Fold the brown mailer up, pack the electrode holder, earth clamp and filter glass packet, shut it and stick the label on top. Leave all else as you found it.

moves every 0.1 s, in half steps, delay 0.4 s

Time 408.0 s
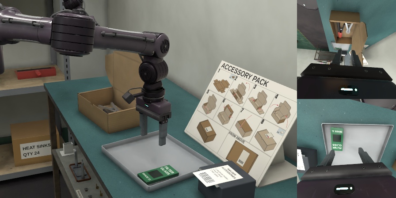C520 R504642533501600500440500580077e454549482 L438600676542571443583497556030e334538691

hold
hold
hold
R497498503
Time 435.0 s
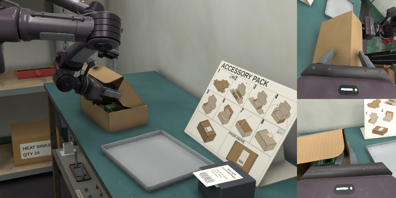C520 R469630608580540545547506412023e466556532 L455619644506568427424456453080e374539677

R549492477484498517500e472358509 L487528496517500470487
R556490484482496519500e475404463 L489526495518500473491
R563488491482494522500e489466415 L491526495519500474500e469516515
R571486498481494526500e496508405 L491526495520500473500e469526518
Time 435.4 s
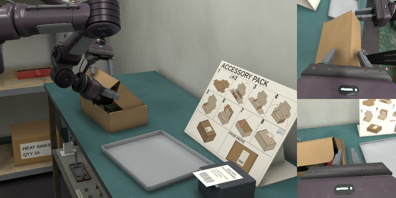C520 R471628597575548545549505413026e467545526 L452624642521575437417479448066e365537682

R552488500485494519500e498516441 L494524497518500475500e472526512
Re499510480 L496520499514500480497e482520508
R500498500499500501500 L497520500512500481500e490514505
L494522497512500481500
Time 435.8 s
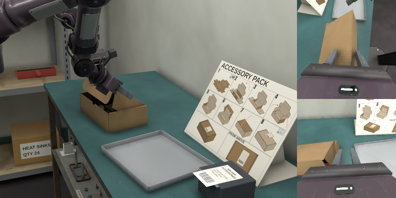C520 R484626595565565540551501414026e462525518 L450629641537576447415505447057e356539686

L494522497512498481500
R499500499 L496522499509500484500e486526506
L497514500507500490500
L499506501
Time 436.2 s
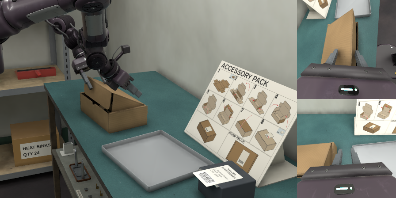C520 R489624595560570538553500415026e462527509 L448634640549574455417524449054e351543689

hold
hold
hold
hold
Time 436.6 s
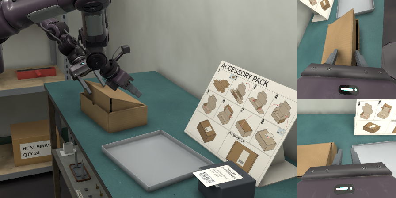C520 R489625595560571537553500415026e462527509 L448637639557572460421535451054e347547690

R499500501
R500502503
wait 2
R507498466511506502500 L497502500493500510523
R516498436521512504500 L494504497486498520500
R517498423527512503500e462564357 L491506495487498526500
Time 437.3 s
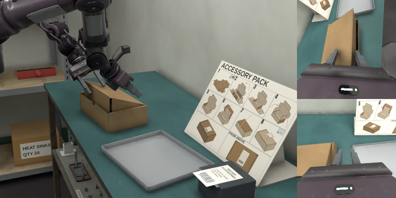C520 R489625595560570537553500415026e462527510 L448637639557572460421535451054e347547690

R517498423530512503500e440590348 L491502492485500527500
R517500423527514503500e422592364 L488500492484500526500
R519498422530516503500e404588383 L487506493485500522500
R521498413533518503500e388580397 L489516498489500517500
